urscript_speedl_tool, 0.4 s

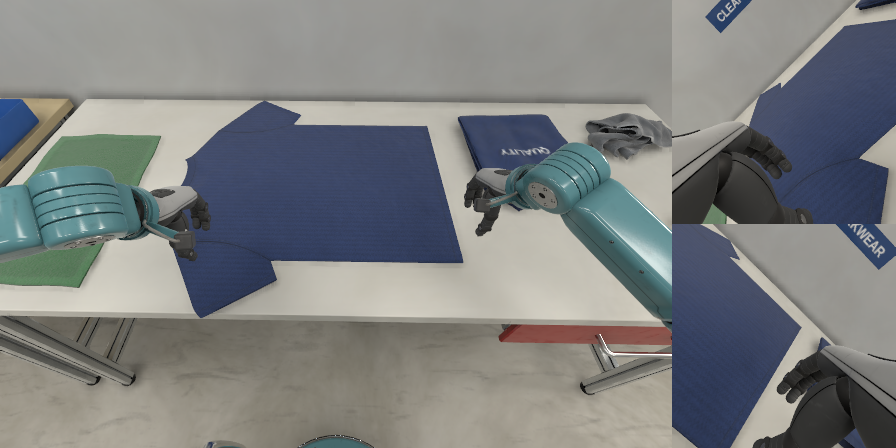R 269 471 395, 0 100 0, 2 0 100, 53, tips 15 12 125, 21 80 126, 4 80 126. L -231 430 310, 0 100 0, -2 0 -100, 46, tips 15 -17 124, 21 -77 125, 4 -80 125. Base. Head 0 52. Camera 1394, 0 78 62, 100 0 0

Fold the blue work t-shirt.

speedl(in_tool([0.025, -0.002, 0.082, 0.00, 0.00, 0.00]), a=5) # right
rq_move(149) # right
set_thumb([0.000, 0.015, -0.003]) # right
set_index([0.000, -0.013, -0.002]) # right
set_middle([0.000, -0.009, -0.002]) # right
speedl(in_tool([-0.024, 0.028, 0.132, 0.00, 0.00, 0.00]), a=5) # left
rq_move(131) # left
set_thumb([0.000, 0.004, 0.000]) # left
set_index([0.000, 0.000, 0.000]) # left
set_middle([0.000, 0.003, 0.000]) # left
set_base([0.000, 0.000, 0.000])
set_head([0.00, 0.00])
